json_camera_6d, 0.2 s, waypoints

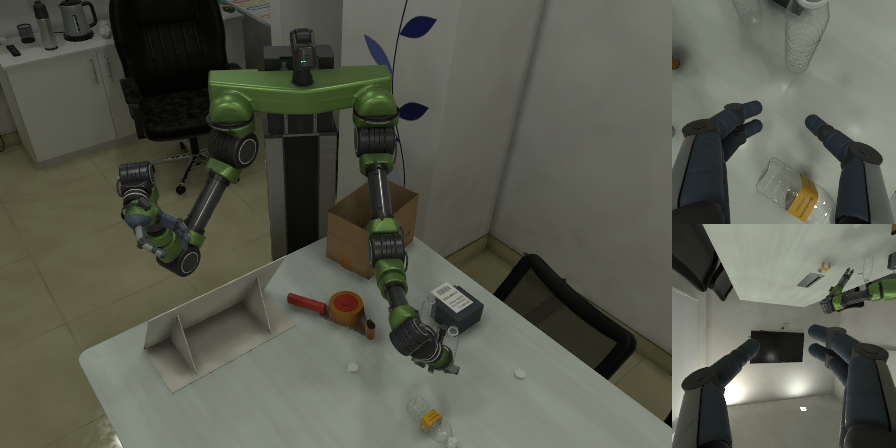R -394 54 1391, 71 67 -20, 56 -38 73, 54, tips 0 -36 146, 12 35 147, -12 35 146. L 273 388 1582, 14 41 90, 90 32 -28, 47, tips 0 32 146, 12 -32 146, -12 -31 146. Base. Camera 2131, 2 -78 -62
{"right": {"position": [-0.394, 0.054, 1.391], "rotation": [-0.413, 0.635, 0.653, 0.564, -0.385, 0.730], "gripper": 0.054, "thumb": [0.000, -0.036, 0.146], "index": [0.012, 0.035, 0.147], "middle": [-0.012, 0.035, 0.146]}, "left": {"position": [0.273, 0.388, 1.582], "rotation": [0.405, -0.853, 0.329, 0.904, 0.320, -0.284], "gripper": 0.047, "thumb": [0.000, 0.032, 0.146], "index": [0.012, -0.032, 0.146], "middle": [-0.012, -0.031, 0.146]}, "base": [0.000, 0.000, 0.000]}

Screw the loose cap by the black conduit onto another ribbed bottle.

{"right": {"position": [-0.395, 0.054, 1.391], "rotation": [-0.413, 0.635, 0.653, 0.564, -0.384, 0.731], "gripper": 0.054, "thumb": [0.000, -0.037, 0.146], "index": [0.012, 0.034, 0.147], "middle": [-0.012, 0.035, 0.146]}, "left": {"position": [0.353, 0.386, 1.584], "rotation": [0.256, -0.830, 0.496, 0.965, 0.191, -0.178], "gripper": 0.047, "thumb": [0.000, 0.032, 0.145], "index": [0.012, -0.032, 0.147], "middle": [-0.012, -0.031, 0.146]}, "base": [0.000, 0.000, 0.000]}
